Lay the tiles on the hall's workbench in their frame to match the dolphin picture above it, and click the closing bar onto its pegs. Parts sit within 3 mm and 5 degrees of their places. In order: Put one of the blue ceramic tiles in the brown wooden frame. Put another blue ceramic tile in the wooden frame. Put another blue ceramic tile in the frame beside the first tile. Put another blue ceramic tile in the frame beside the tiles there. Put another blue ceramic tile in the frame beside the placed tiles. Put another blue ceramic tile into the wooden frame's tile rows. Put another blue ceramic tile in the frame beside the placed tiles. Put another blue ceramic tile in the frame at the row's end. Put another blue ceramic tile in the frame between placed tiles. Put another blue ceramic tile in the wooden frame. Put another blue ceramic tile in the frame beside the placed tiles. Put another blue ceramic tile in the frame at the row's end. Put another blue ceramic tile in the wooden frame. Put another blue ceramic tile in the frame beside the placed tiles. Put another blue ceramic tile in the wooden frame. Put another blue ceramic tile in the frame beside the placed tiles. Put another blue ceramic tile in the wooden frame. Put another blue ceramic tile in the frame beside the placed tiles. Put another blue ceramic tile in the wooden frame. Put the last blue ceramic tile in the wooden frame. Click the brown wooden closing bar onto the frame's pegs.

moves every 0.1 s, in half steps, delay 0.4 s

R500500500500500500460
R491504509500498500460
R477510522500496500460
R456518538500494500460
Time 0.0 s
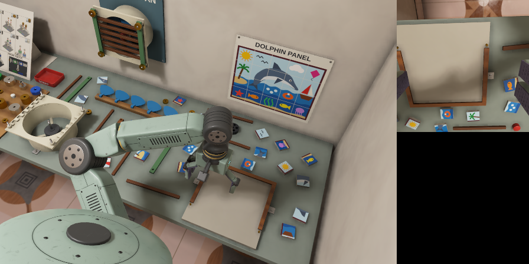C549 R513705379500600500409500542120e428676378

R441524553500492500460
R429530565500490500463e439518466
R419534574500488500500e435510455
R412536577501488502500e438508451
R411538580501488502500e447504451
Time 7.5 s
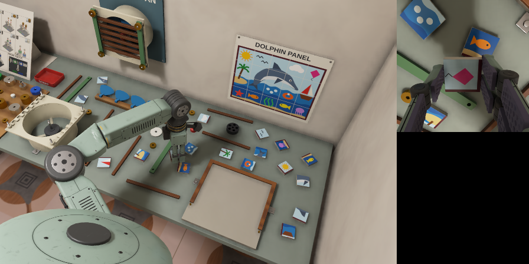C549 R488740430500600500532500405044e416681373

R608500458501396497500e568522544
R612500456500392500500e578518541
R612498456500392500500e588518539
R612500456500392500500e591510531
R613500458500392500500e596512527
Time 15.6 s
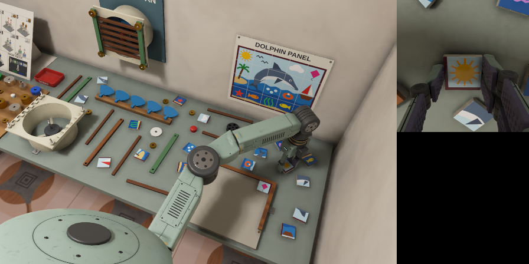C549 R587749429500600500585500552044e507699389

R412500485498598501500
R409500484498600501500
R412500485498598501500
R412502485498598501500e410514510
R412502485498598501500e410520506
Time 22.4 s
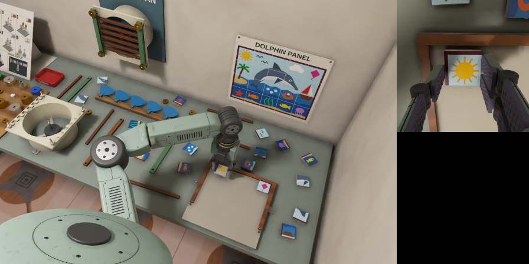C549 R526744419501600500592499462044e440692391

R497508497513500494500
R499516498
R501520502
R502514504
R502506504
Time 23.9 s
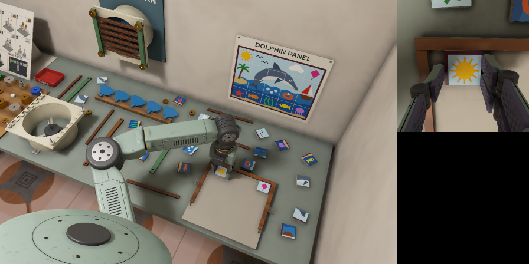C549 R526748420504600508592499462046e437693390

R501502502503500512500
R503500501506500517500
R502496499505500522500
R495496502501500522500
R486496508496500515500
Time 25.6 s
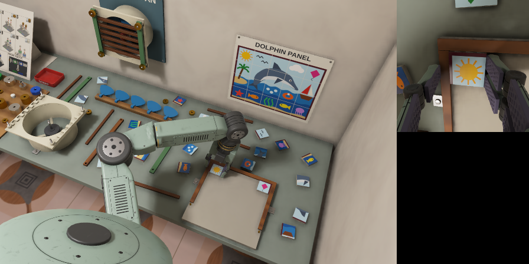C549 R521748423485599507591517462054e444688391

R387486507491536495500
R373496510490540492500
R368500509489542490500
R366500510490542487500e392548441
R364500509492544488500e401536431
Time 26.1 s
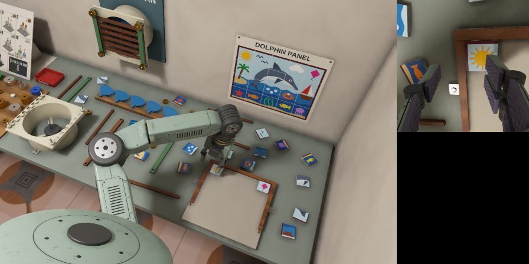C549 R514740423486599506587515453054e438686388

R364502511494544492500e414512422
R368500509496542495500e435502430
R366500510497542499500e443508433
R366500510500544500500e452496432
R366500510501544502500e461494439
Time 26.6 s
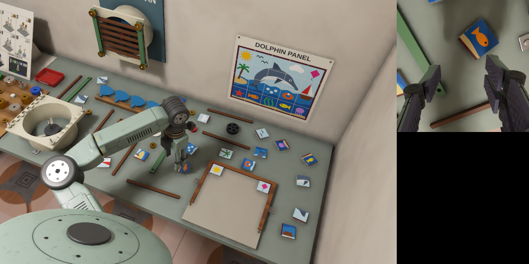C549 R479740425498600501564503424054e408695372

R364500511501544502500
R366504510501542502500
R383512509500538500500e479498459
R408522506499530503500e488488468
R449532503501518502500
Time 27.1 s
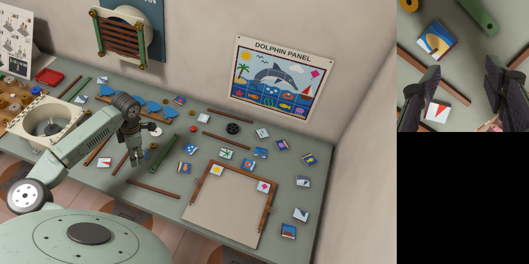C549 R445740428501600500531500405054e394695355

R482536504
R501526502
hold
hold
hold
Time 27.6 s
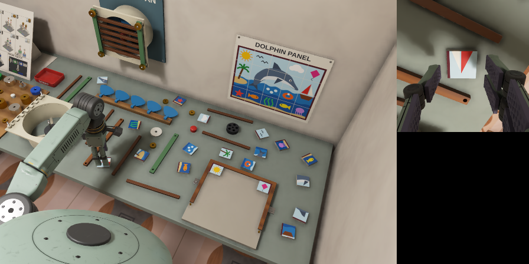C549 R419743429500600500504500400054e389696345

R500514500
R502528499
R502528499
R502518499
R500508500
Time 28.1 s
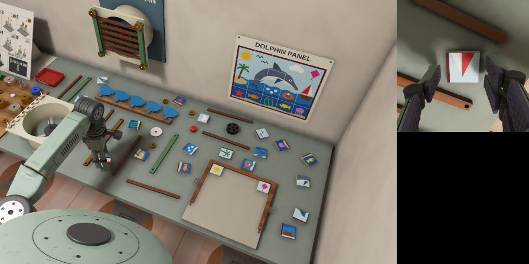C549 R419747430500600500502500400054e388698345

R500504500
hold
hold
R500500500500500500485
hold
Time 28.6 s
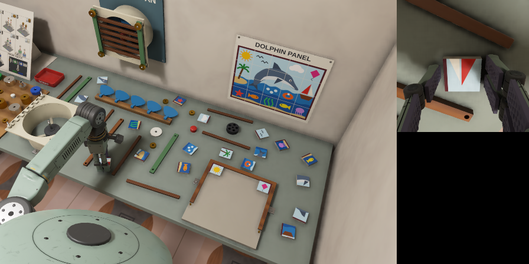C549 R419752430500600500502500400054e388700345

hold
hold
hold
hold
R500496500500500500493
R500478500500500500504
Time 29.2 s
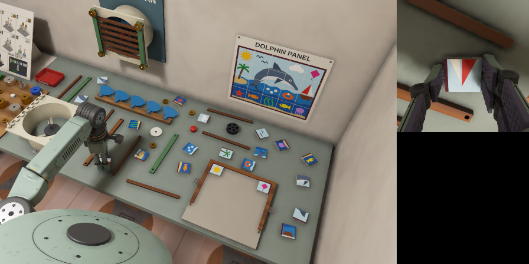C549 R419752430500600500502500400044e388700345

R504456498500502500500
R525440493500510500500
R556440488500522500500
R591460478498538501500
R613484473498548501500
R626498467500554500500
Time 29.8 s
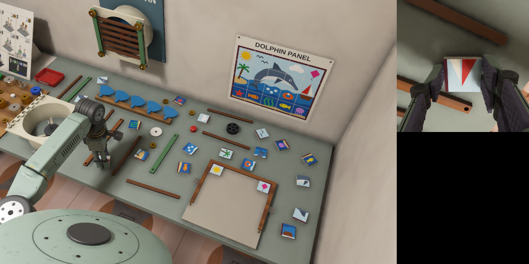C549 R420747429500600500501500400044e388698345

R627502466500554500500
R630502467499554498500
R630500467499554498500
R626500469499554498500
R630500467499556498500
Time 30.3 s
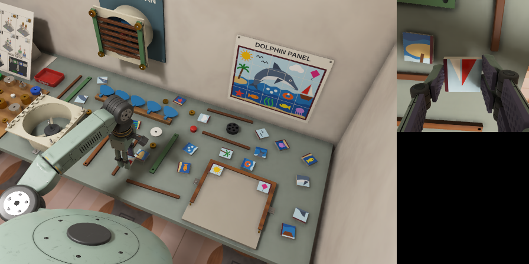C549 R445740423499600501464500407044e392694350

R630500467499554498500
R626500467499552498500
R628500468500554500500
R628500468500554500500
R628500468499554498500
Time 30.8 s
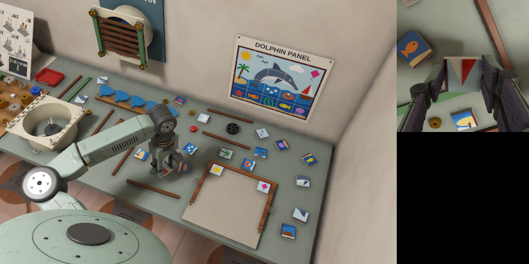C549 R479740414500600500424500435044e402693365

R628500468499554498500
R628500468499554498500
R626500467502552499500
R629500465501554497500
R622500469501552497500
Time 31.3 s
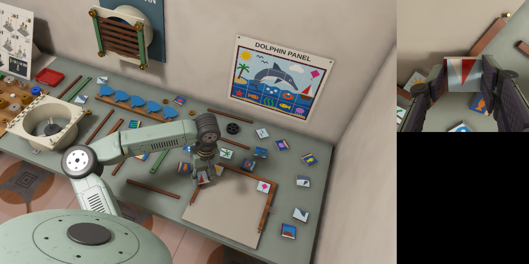C549 R512740406500600500403500477044e423693383

R611504474499548498500
R591510478500538500500
R555522486502522499500
R524528494501510497500
R503520501
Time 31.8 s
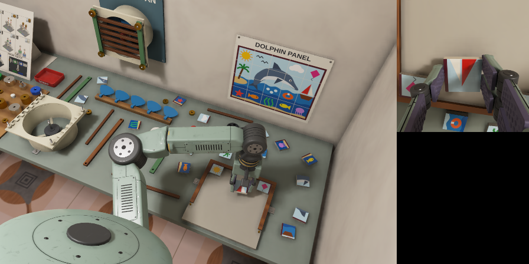C549 R545740398500600500403500525044e453693395

hold
hold
R500500500
R500502500
R500512500
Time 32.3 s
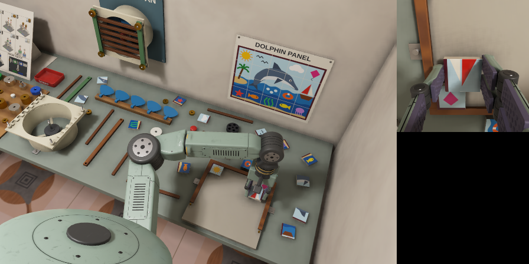C549 R555745395500600500408500539044e465696397

R498522501
R498522501
R499514503
R502508504
R502504505
hold
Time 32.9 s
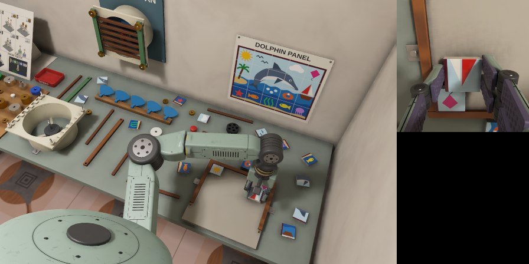C549 R555747395500600500408500539044e465697397

hold
hold
R500500500500500500510
hold
hold
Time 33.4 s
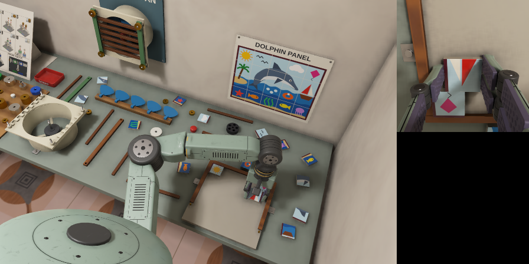C549 R555749396500600500408500539044e465698397

hold
R498496501497500493500
R498492501491500480500
R500490500490500474500
R510494498493500479500
R521498493496500491500
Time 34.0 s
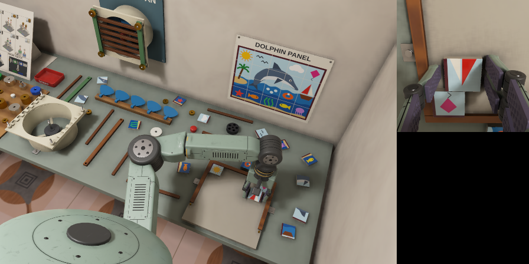C549 R555749396500600500408500539054e465698397

R526500490
R522500490
R515500493
R508500499
R504500498499500498500
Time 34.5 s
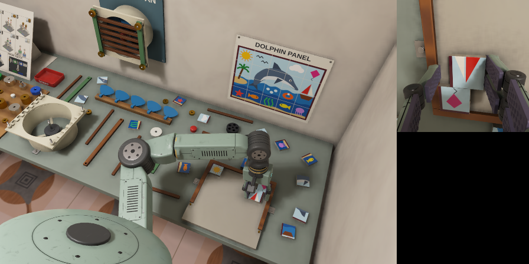C549 R557748396515599494409516538054e458703398

hold
hold
R496482502
R496466500
R509460481502498504500
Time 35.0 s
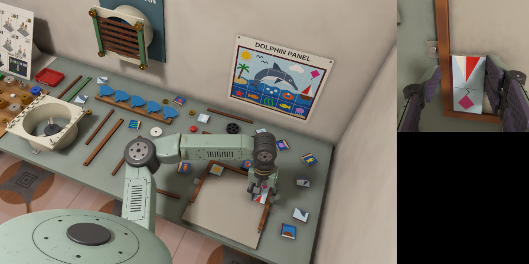C549 R560748394515599493409517538055e462703398

R529466454501494508500
R550480431503492512500
R560492420504490514500
R563502416507490515500
R559504418507490515500
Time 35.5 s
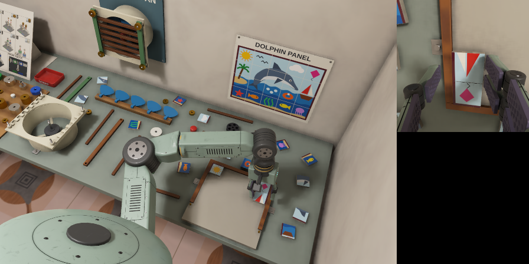C549 R560742393515599494409516538054e462700397

R548516432505492511500
R537528450502494505500
R520534476501496502500
R507530492
R500518500
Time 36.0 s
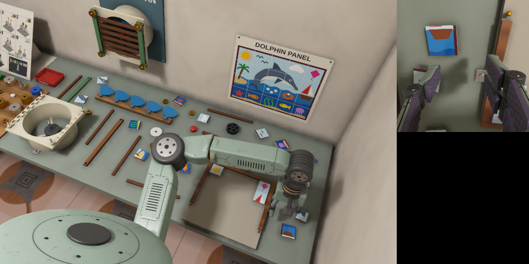C549 R575740373503600499405503530054e485691394

R500508500
hold
hold
R498514501
R496528502
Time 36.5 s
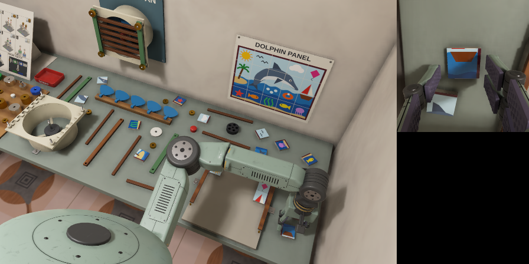C549 R580747366500600500404500527054e493693392

R499528503
R500518500
R500508500
hold
hold
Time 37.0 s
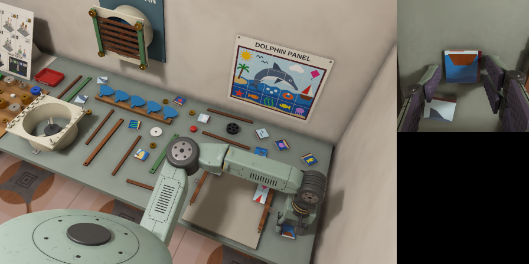C549 R579751367500600500404500527054e493694393

R500500500
R500500500500500500485
hold
hold
hold
hold
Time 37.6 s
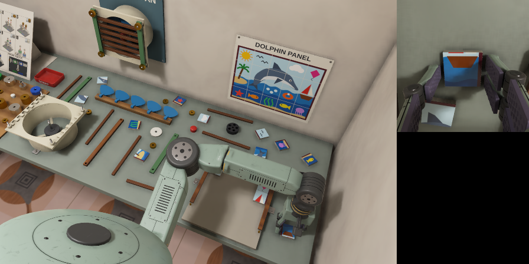C549 R579752367500600500404500527054e493695393

hold
R500498500500500500493
R500480500500500500504
R498458501500496500500
R491440504500476500500
R484438509500452500500
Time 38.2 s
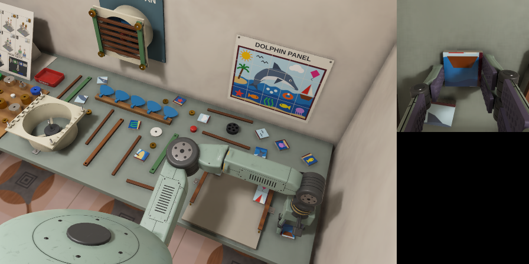C549 R579752367500600500404500527044e493695393

R476460515498428501500e473456493
R470486520498410501500e466470498
R466498522500400500500e464498508
R466500522500398500500e464502508
R466500522500398500500e464494503
